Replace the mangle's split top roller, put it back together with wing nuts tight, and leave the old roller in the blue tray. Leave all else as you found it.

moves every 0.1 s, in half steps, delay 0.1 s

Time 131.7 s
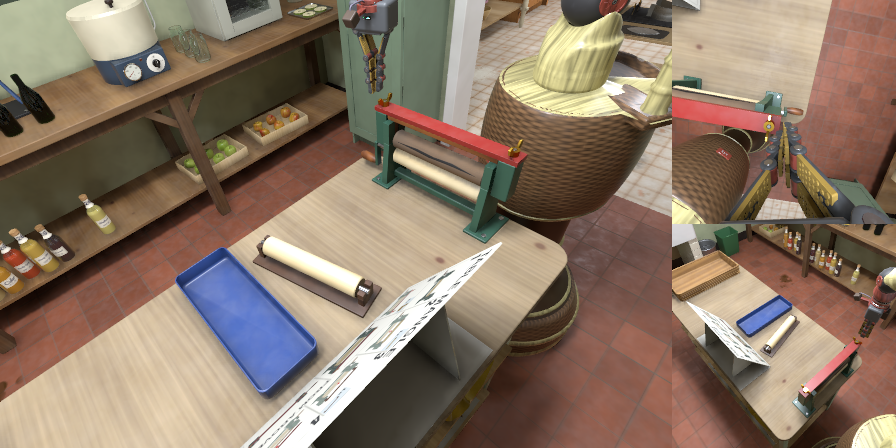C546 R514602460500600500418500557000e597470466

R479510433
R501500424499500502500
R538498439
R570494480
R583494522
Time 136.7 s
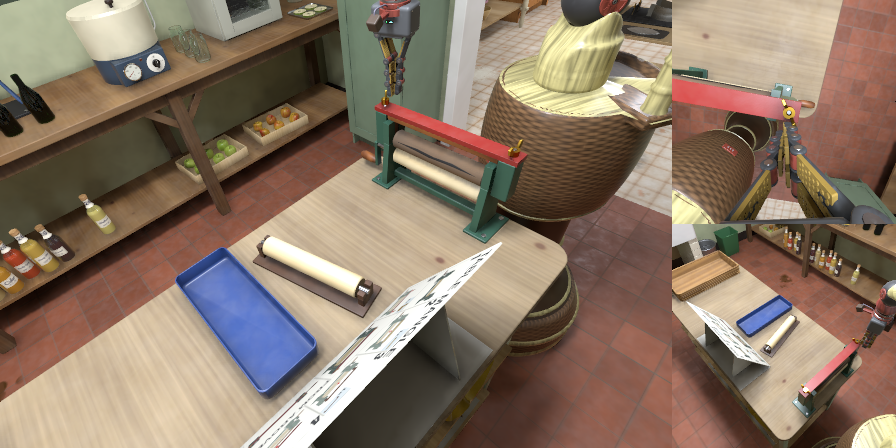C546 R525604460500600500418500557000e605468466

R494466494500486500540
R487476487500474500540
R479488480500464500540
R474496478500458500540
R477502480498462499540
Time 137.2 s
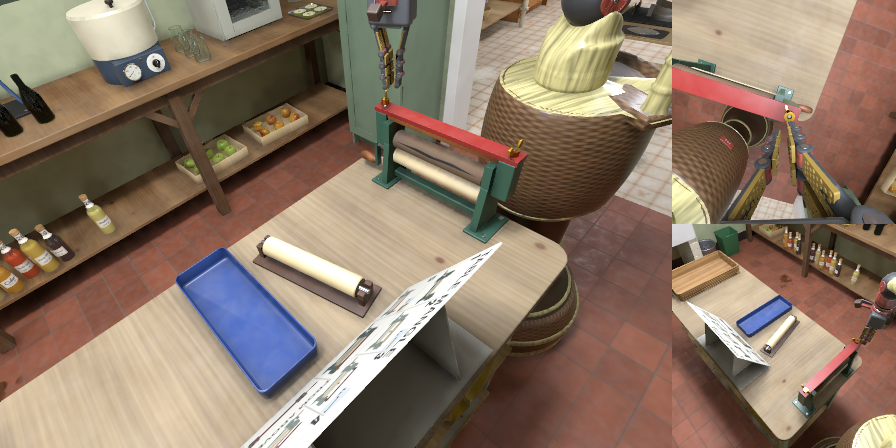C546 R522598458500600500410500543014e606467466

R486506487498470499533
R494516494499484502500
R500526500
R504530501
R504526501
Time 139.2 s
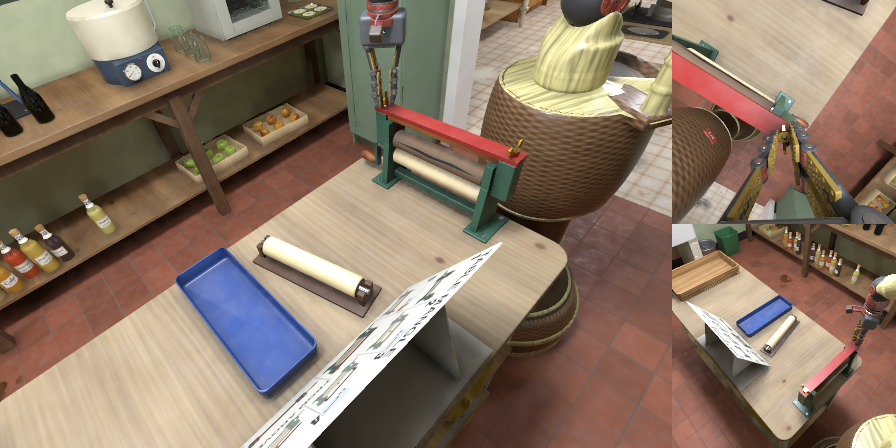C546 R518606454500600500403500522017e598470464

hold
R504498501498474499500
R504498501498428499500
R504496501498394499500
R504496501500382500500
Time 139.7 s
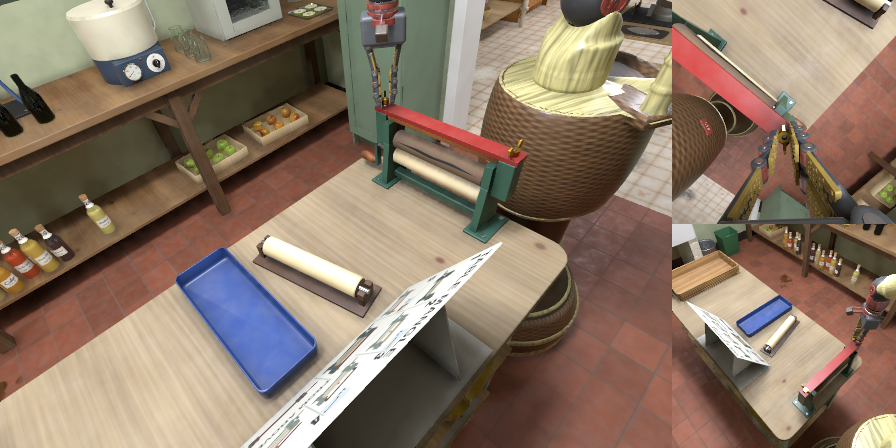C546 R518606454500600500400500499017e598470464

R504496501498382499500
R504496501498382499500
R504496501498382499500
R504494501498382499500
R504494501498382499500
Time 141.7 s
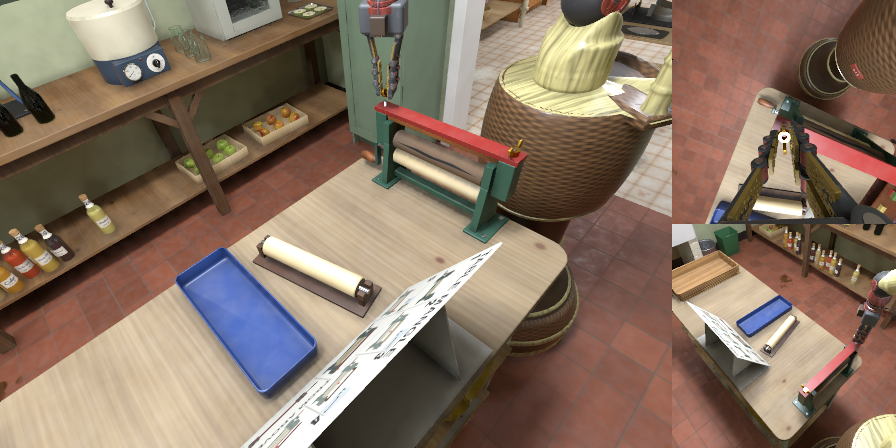C546 R518600454499600500592501462016e602468464

R457506466501592498500
R452520462500604500500
R452532460499610502500
R455540459501610503500
R456552462501608503500
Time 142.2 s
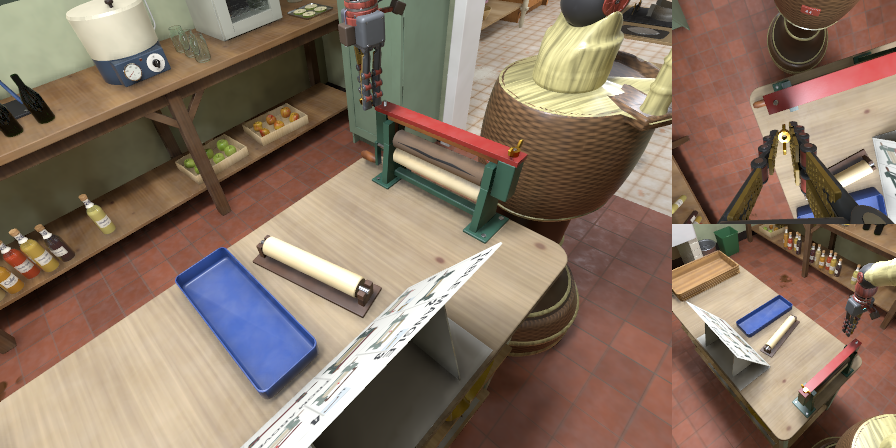C546 R506603445501600500535500406016e590473460

R456564462499606502500
R457578464499602502500
R459590467499596502500
R464602469499584502500
R471610473501574504500
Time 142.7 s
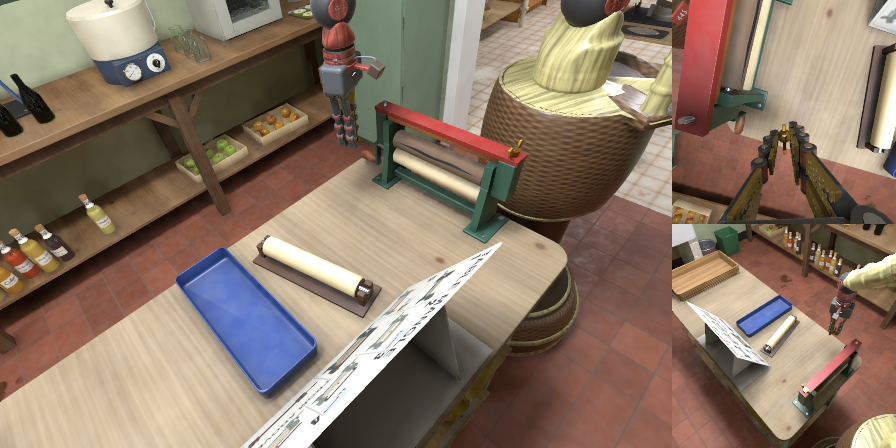C546 R494621434502600500445501417016e571485453

R479618482501556504500
R487618489499540504500
R493600495499522504500
R498576499499510502500
R502550501
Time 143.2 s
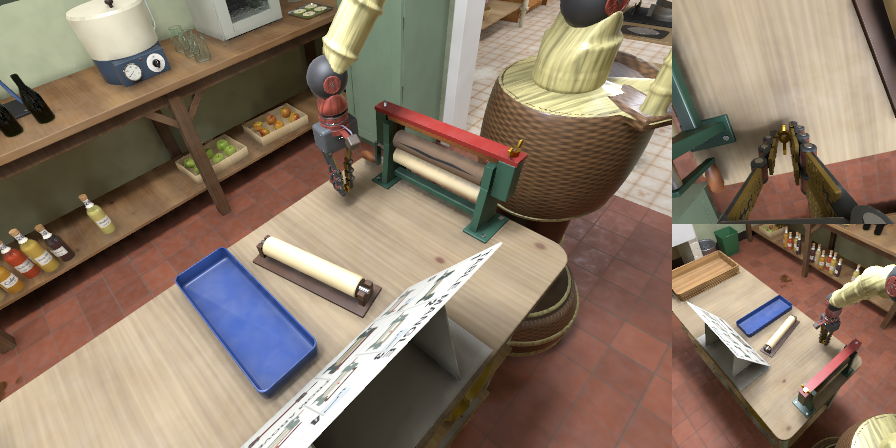C546 R488652429501600500413501450016e554503447

R504532501
R503514503
R501504503
hold
hold
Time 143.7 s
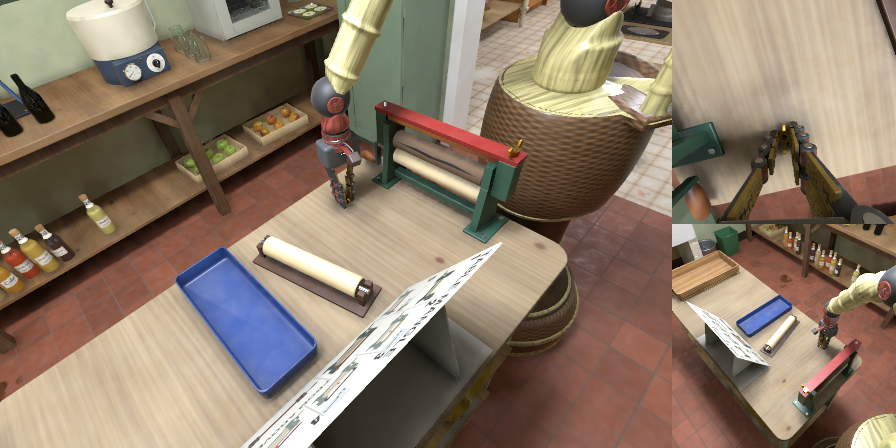C546 R488660429500600500413500451016e551508446

R501500503500500500511
hold
hold
hold
hold
hold
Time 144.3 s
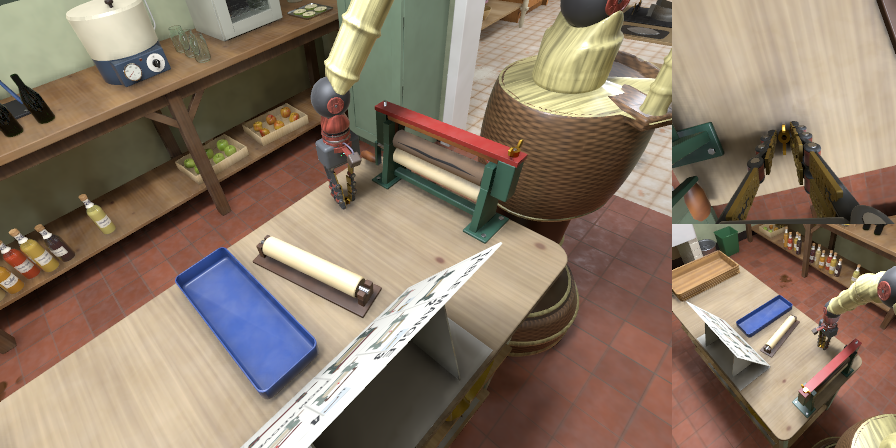C546 R488660429500600500413500451027e551509446

R501484503
R501460503
R504428501
R513398498499502502500
R527380495500508500500
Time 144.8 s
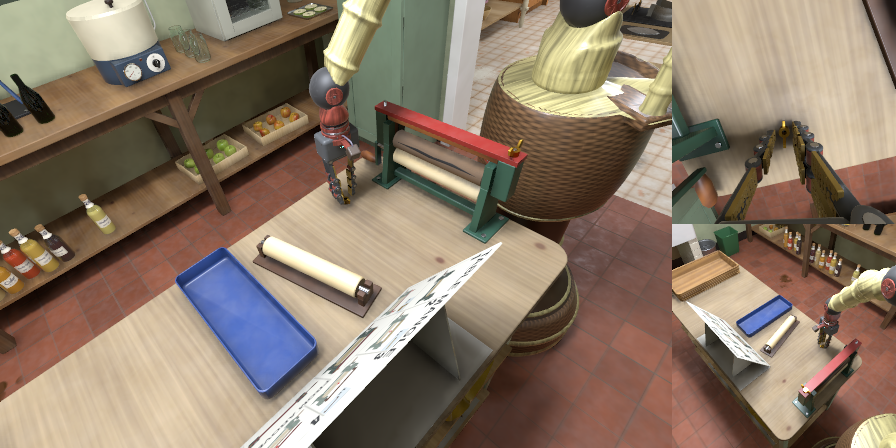C546 R488653429500600500413500451028e554504447

R543376487500512500500
R560384480501518498500
R576394476501522498500
R588404471499526497500
R597414470499528497500
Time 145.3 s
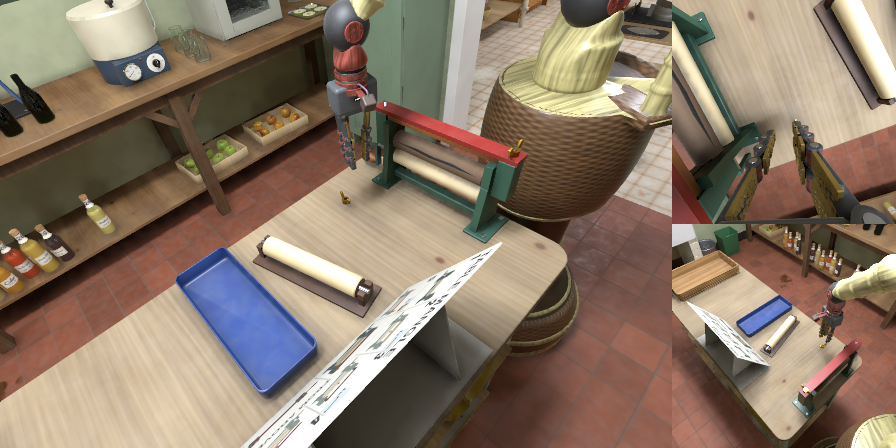C546 R501623424499600500407499463028e575483449

R607424467501530496500
R612434465501532496500
R614442463501532498500
R619450463499534497500
R621456462499534496500
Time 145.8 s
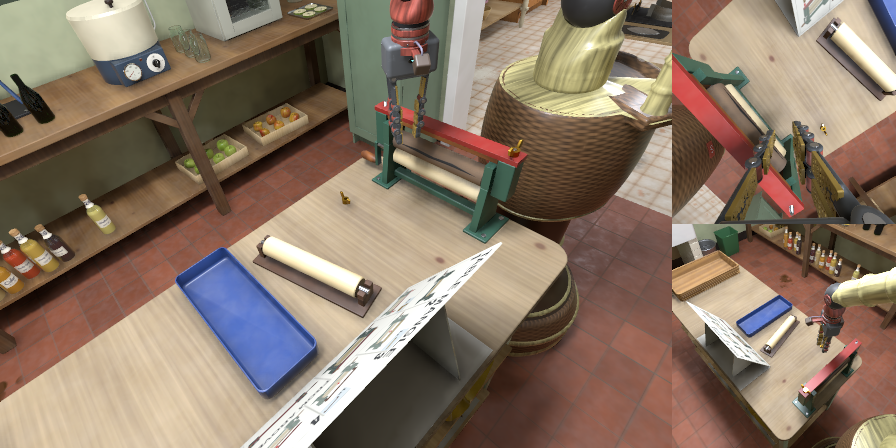C546 R528605415498600500401498489028e602470453

R623462462499534496500e571476522
R619470463499534497500e562480522
R616480464499534497500
R597490470499528497500
R570500480499520496500
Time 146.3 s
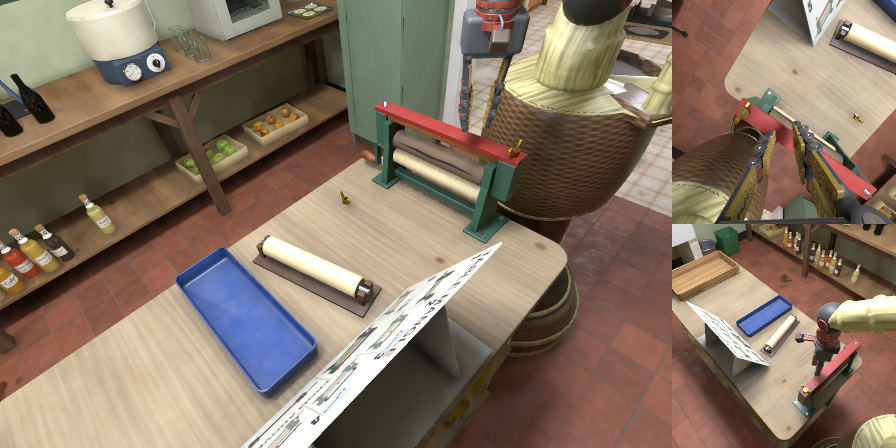C546 R559596404498600500402498520028e622464460

R542504489499512496500
hold
hold
hold
hold
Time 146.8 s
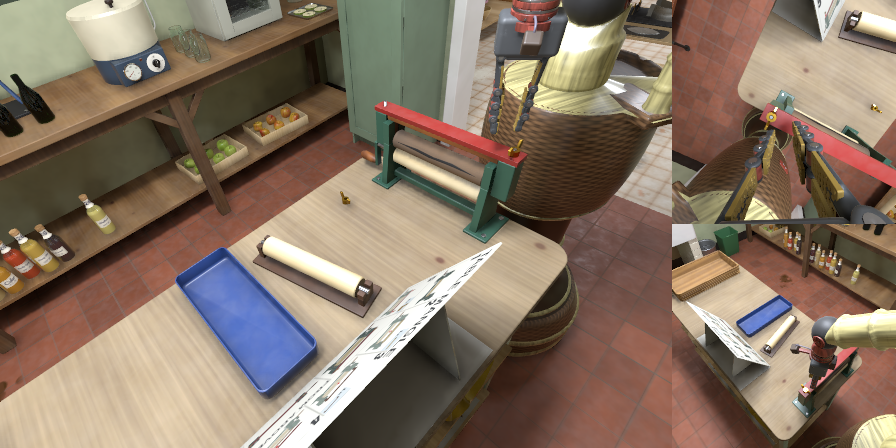C546 R569597400500600500404500529028e625464461

R503512499500500500472
R501528498
R501536498
R499530496
R489520464
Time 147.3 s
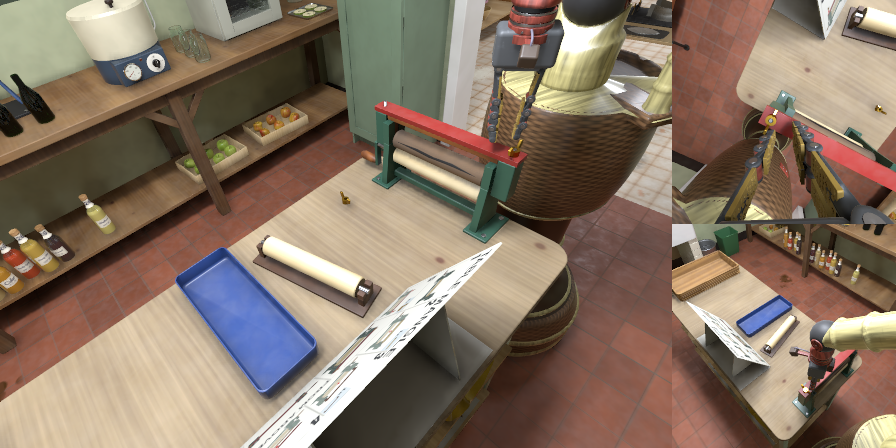C546 R569602400500600500404500529025e622465458

R483510433
R504502421
R536498432
R567496477
R576494524
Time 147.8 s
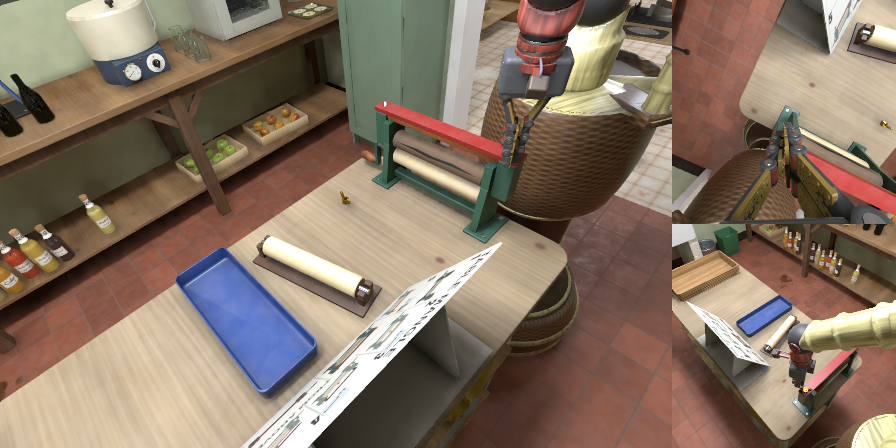C546 R569606384500600501404500529000e616467447

R561494568
R532494591
R491496588
R457498563
R435498518
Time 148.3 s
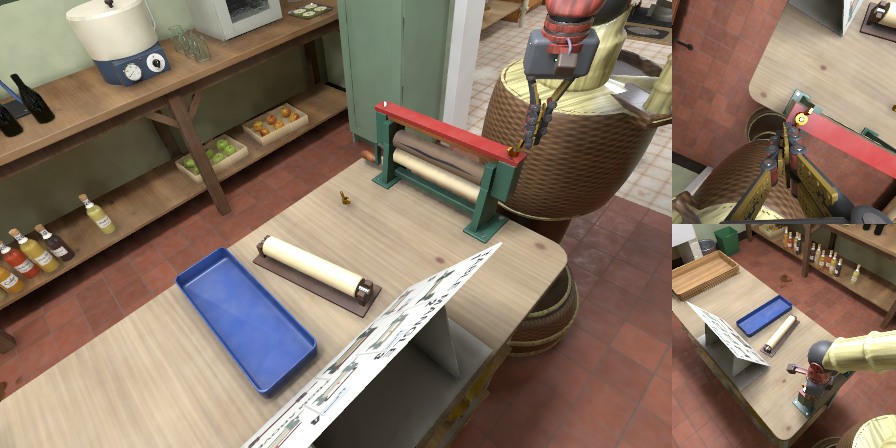C546 R580605399500600499404500529000e626465461

R428498475
R444498436
R472498416
R516496423
R552494446
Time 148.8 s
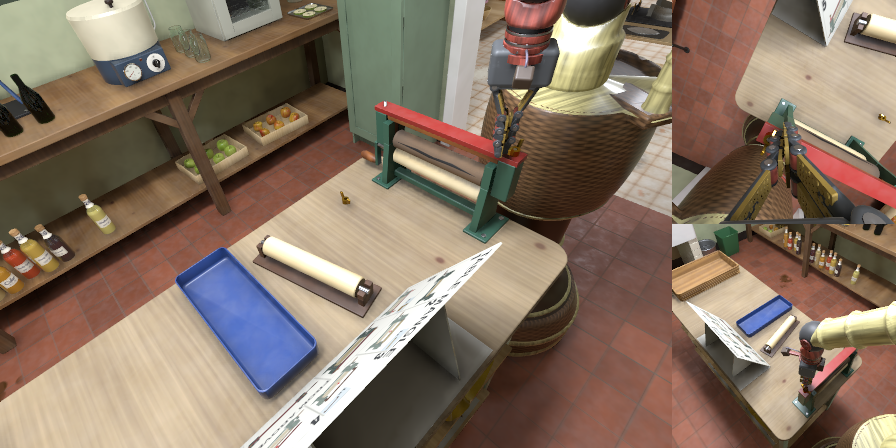C546 R566605391501600500404501529000e616467450

R573494491
R574494536
R552496575
R523496593
R480496582
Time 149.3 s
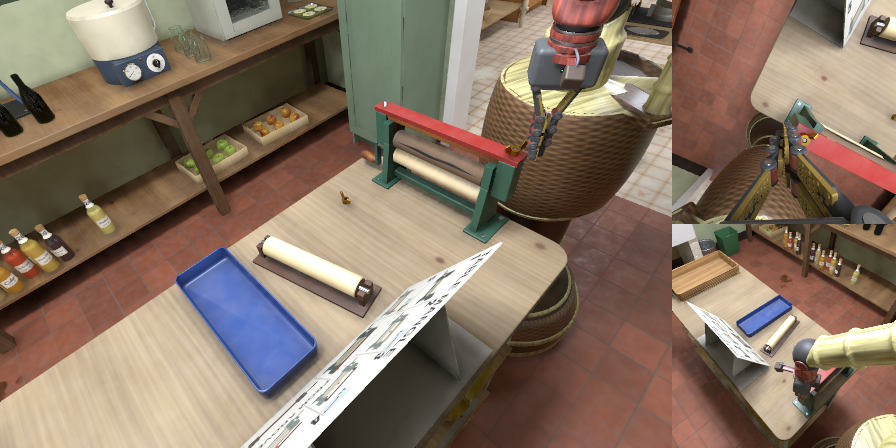C546 R581605391499600500404499529000e624466456

R448498554
R430500506
R430500463
R453496429
R485496414
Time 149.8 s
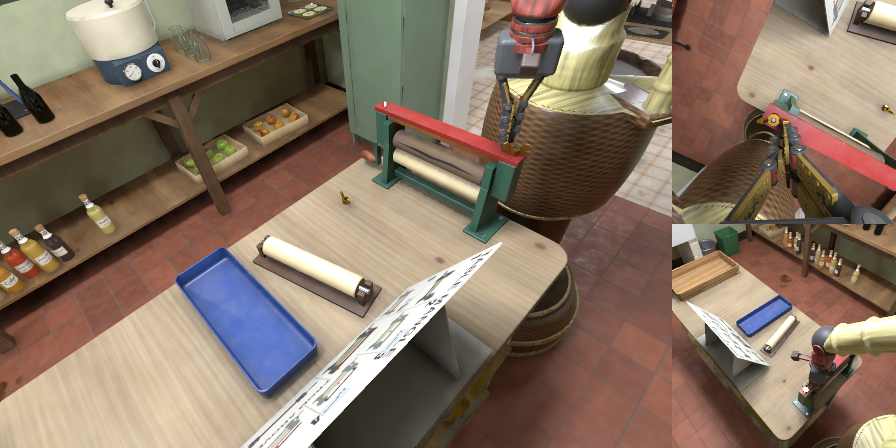C546 R569605399501600499404501529000e620466456

R527494427
R560496455
R573494504
R570494549
R545496583498502499500
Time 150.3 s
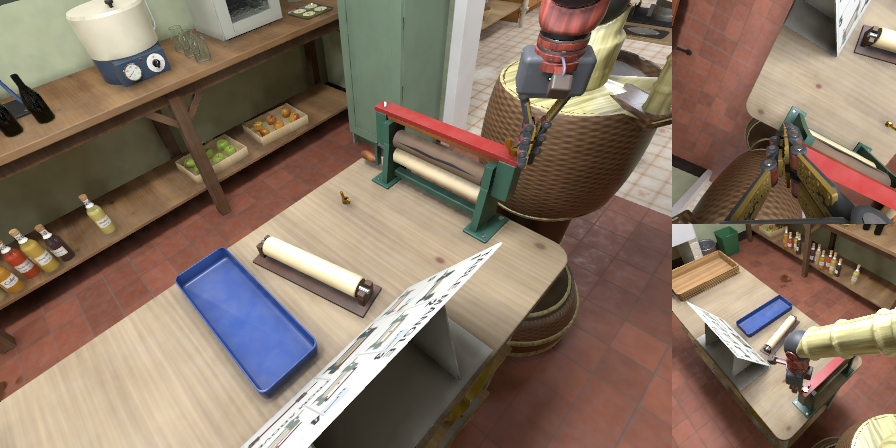C546 R575605384500600500404499529000e620467450

R512498593
R470498574
R441498541
R429498492
R434498452
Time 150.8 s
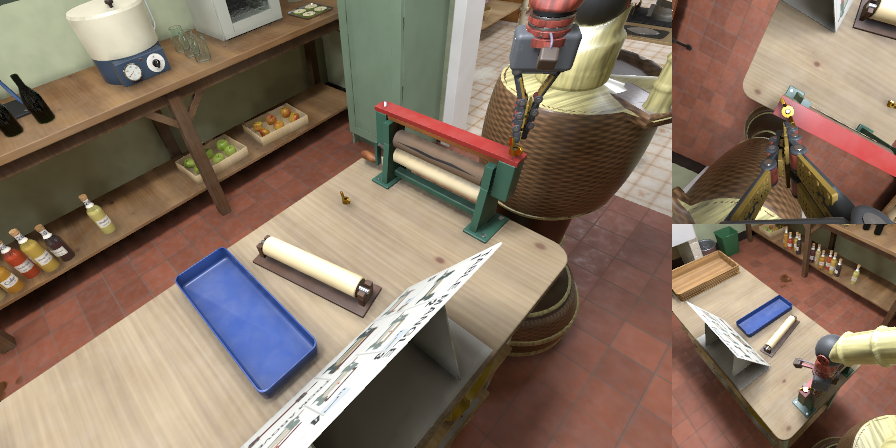C546 R575605402500600499405500530000e625465461

R461496423
R498496415
R539494435
R568496469
R574494519
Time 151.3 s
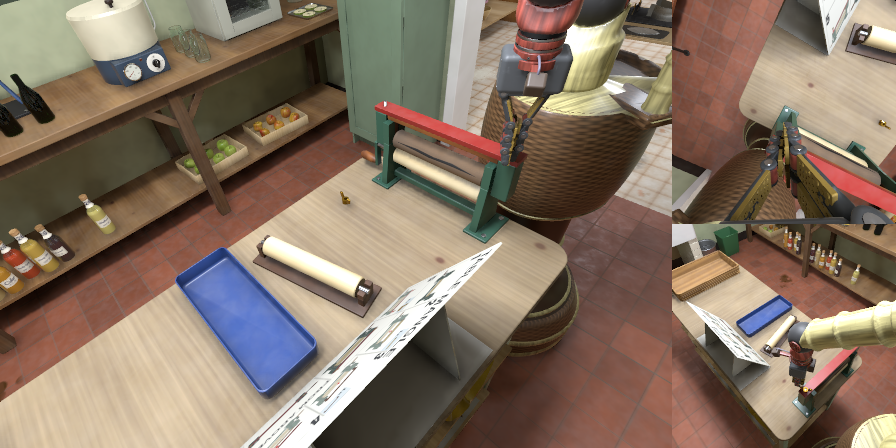C546 R569605385500600501405500530000e617467448

R564496558
R531496583
R499496582
R489496551
R493498519
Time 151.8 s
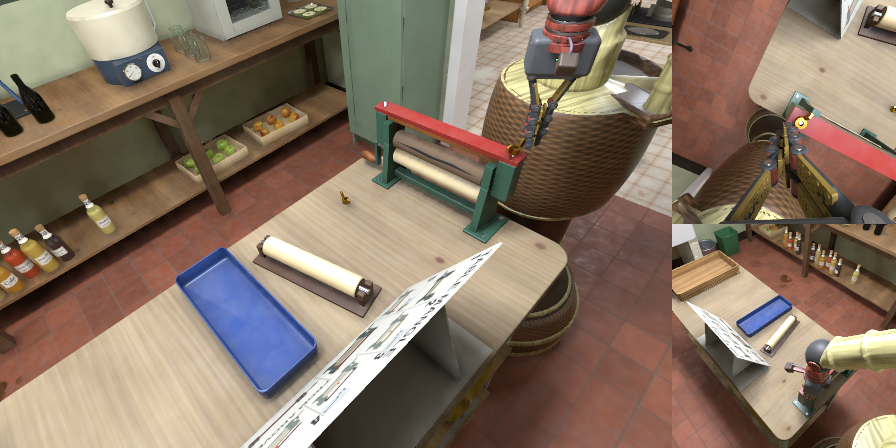C546 R580604397499600499405500530000e626465460

hold
hold
R501482503502500501540
R499468504500500500540
R495466496500496500540
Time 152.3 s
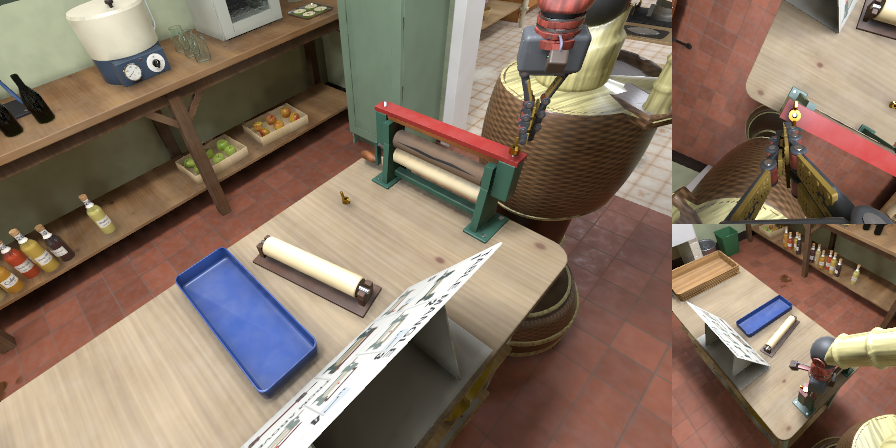C546 R579603399500600500405500530000e627465461

R489476490500494500540
R480486478500492500540
R475494474500492500540
R479502480500492500540
R486506487500494500540
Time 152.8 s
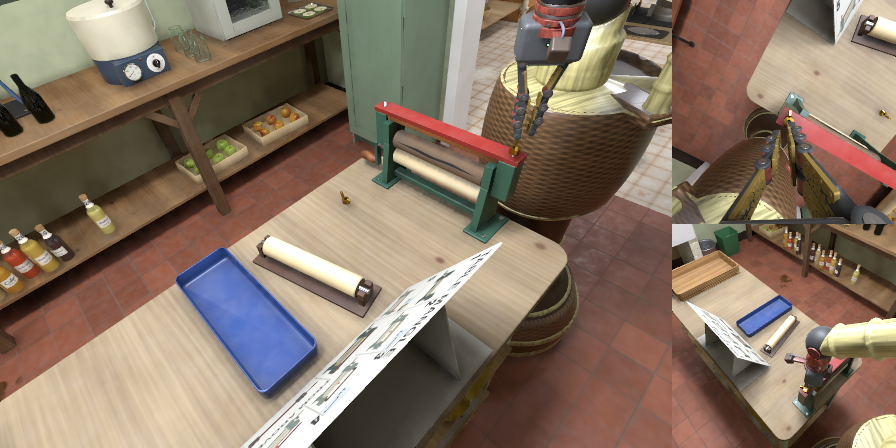C546 R575598395500600500403500525014e625464460

R495516496499496502533
R500526500
R503530503
R501526503
R501514503
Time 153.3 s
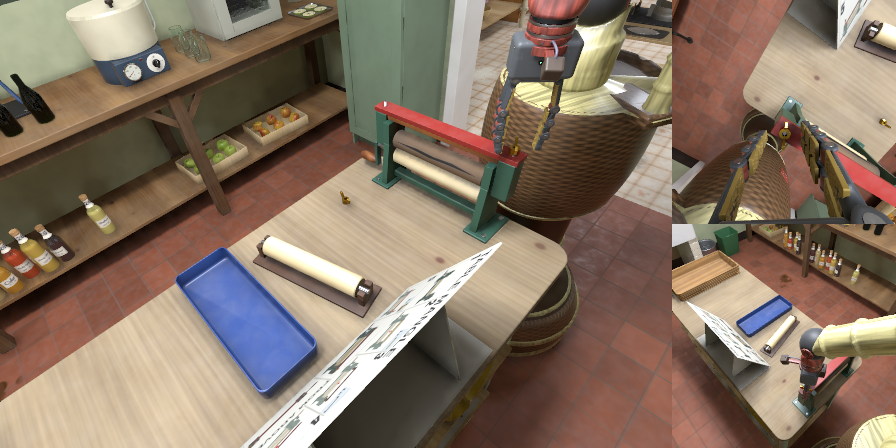C546 R573604393499600500402499522056e621466455

R501502503498500499500
hold
hold
R501496503500500500460
R501498503500500500460
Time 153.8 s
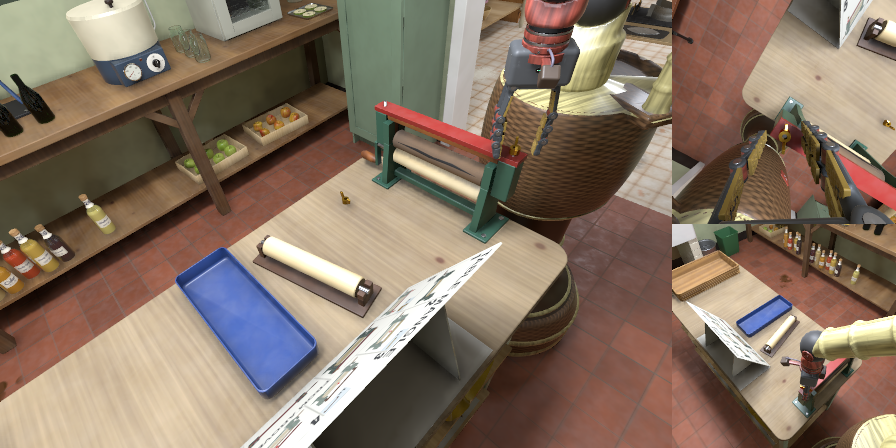C546 R573606393500600500402500522056e620466454

R501498503500500500460
hold
hold
R501496503500500500460
R502496501500500500460
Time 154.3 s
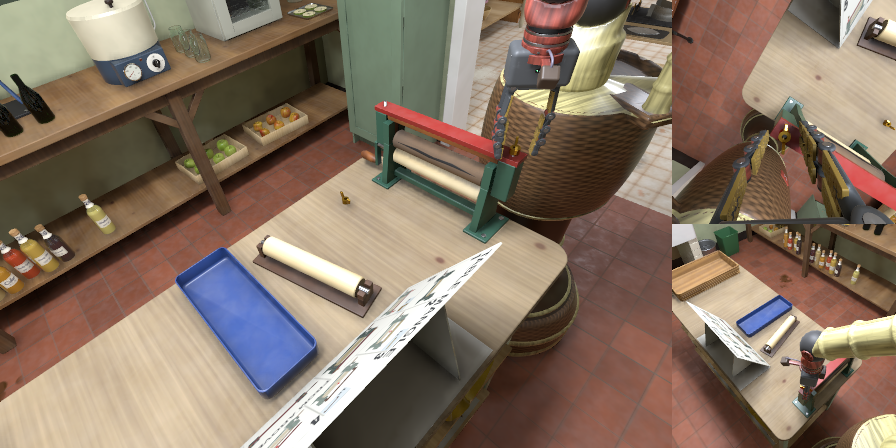C546 R573606393500600500402500522045e620466454

R502496501500500500463
hold
hold
hold
hold
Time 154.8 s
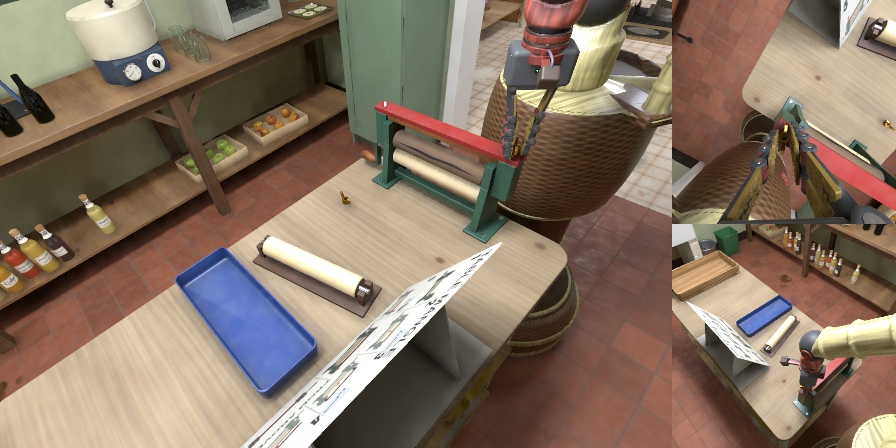C546 R573606393500600500402500521017e620466454

R503498503500492500500
R503496503500452500500
R503496503498410499500
R503496503498388499500
R503496503498382499500
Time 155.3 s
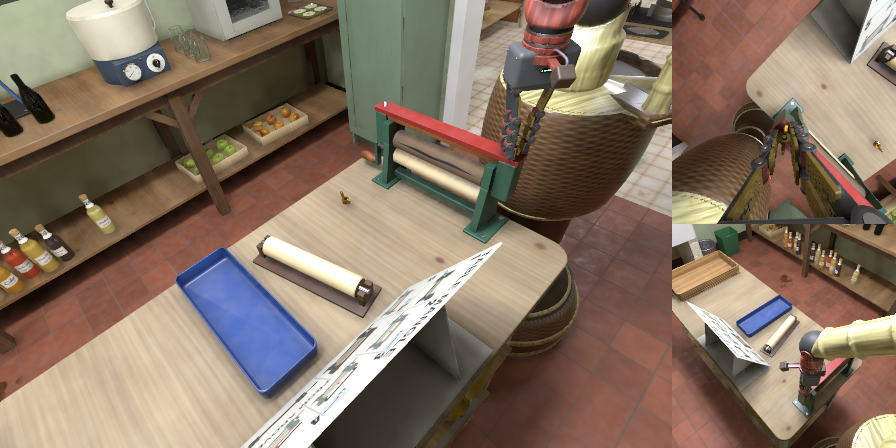C546 R573606393500600500401500489016e620466454

R503494503500380500500
R501494503501382498500
R501494503501382498500
R501494503499382497500
R504494501499382497500
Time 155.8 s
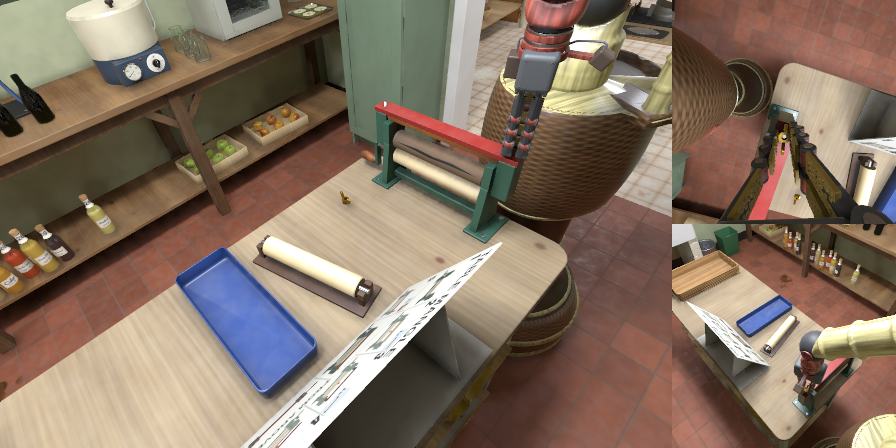C546 R573606393500600500463500407016e621466454

R504494501499382497500
R504492501500382500500
R504492501498382499500
R504492501499382497500
R504492501501390498500
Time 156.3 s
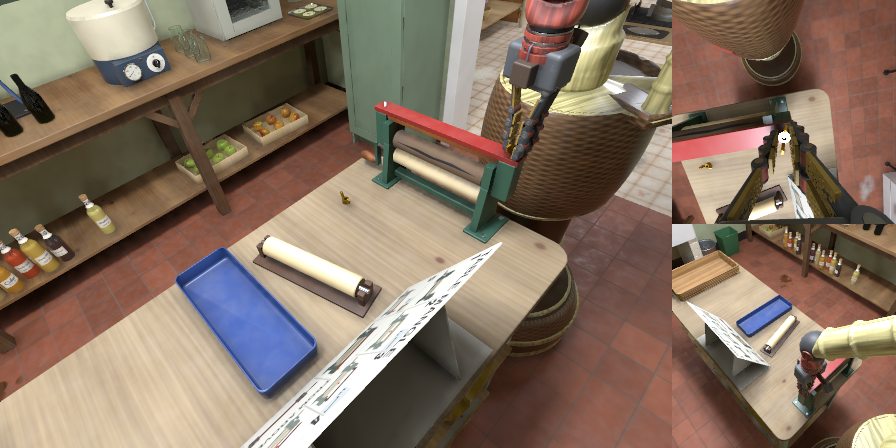C546 R573606393499600500565500424016e621466454

R504492501500430500500
R503494503498474499500
hold
hold
R504486501
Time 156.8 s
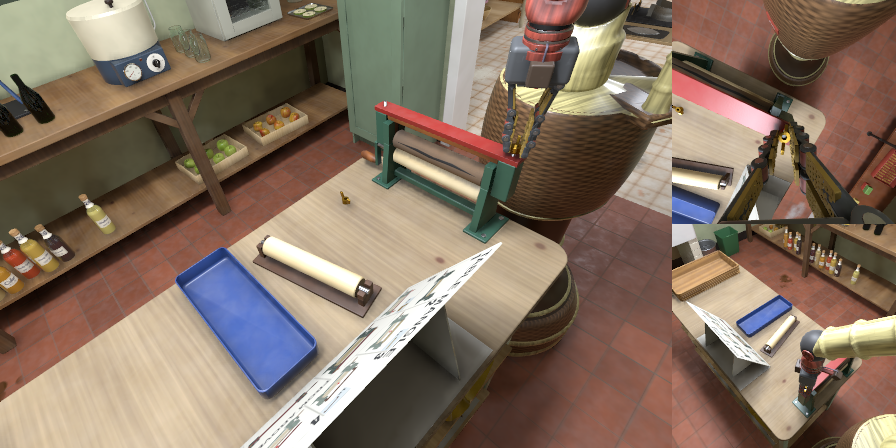C546 R573605393500600500594500467016e621466454

R504476501
R501468496500504500500
R497470484500510500500
R489482454500524500500
R483502426500538500500
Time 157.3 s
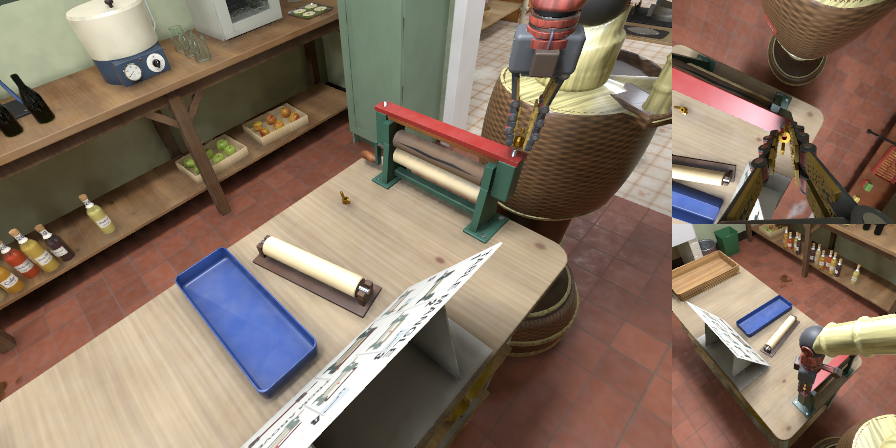C546 R573600392499600500593500464016e622465456

R478536410500546500500
R480570411500546500500
R484596425497540501500
R489610445497530501500
R493620464496522501500
